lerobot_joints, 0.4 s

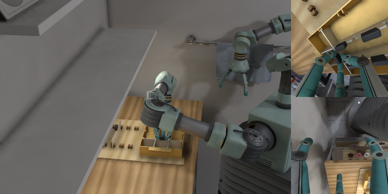R joints -18 144 27 121 -67 77 111, 370 -259 1021, 0 0 -100, 0 100 0, 142, tips 0 -82 147, 71 41 147, -71 41 147. L joints 108 32 -101 99 -124 135 -43, 460 215 938, -17 30 -94, 49 -80 -34, 19, tips 0 13 147, 18 -7 153, -19 -7 153. Torso joints 251. Base. Camera -451 1290 1911, 60 -64 -48, -74 -67 -3
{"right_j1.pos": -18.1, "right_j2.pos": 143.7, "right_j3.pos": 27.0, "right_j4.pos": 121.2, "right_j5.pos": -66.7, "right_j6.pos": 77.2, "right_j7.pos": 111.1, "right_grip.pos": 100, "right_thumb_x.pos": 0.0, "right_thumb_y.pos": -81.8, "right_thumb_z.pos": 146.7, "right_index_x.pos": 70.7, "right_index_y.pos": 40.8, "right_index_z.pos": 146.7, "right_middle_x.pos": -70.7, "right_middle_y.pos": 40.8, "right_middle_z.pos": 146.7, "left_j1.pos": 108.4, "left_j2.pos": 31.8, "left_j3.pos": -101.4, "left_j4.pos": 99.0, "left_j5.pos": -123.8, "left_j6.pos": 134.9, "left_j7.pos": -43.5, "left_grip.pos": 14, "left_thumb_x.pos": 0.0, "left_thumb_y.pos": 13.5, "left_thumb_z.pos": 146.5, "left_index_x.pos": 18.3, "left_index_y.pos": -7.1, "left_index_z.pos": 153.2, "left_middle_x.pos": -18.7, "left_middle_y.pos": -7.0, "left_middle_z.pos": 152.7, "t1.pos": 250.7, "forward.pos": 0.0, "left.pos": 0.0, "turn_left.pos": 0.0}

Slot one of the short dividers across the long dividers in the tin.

{"right_j1.pos": -18.1, "right_j2.pos": 143.7, "right_j3.pos": 27.0, "right_j4.pos": 121.2, "right_j5.pos": -66.7, "right_j6.pos": 77.2, "right_j7.pos": 111.1, "right_grip.pos": 100, "right_thumb_x.pos": 0.0, "right_thumb_y.pos": -81.8, "right_thumb_z.pos": 146.7, "right_index_x.pos": 70.7, "right_index_y.pos": 40.8, "right_index_z.pos": 146.8, "right_middle_x.pos": -70.7, "right_middle_y.pos": 40.8, "right_middle_z.pos": 146.8, "left_j1.pos": 108.4, "left_j2.pos": 31.8, "left_j3.pos": -101.4, "left_j4.pos": 99.0, "left_j5.pos": -123.8, "left_j6.pos": 134.9, "left_j7.pos": -43.4, "left_grip.pos": 23, "left_thumb_x.pos": 0.0, "left_thumb_y.pos": 13.3, "left_thumb_z.pos": 146.4, "left_index_x.pos": 26.3, "left_index_y.pos": -15.1, "left_index_z.pos": 152.2, "left_middle_x.pos": -26.7, "left_middle_y.pos": -15.0, "left_middle_z.pos": 151.7, "t1.pos": 250.7, "forward.pos": 0.0, "left.pos": -0.1, "turn_left.pos": 0.0}
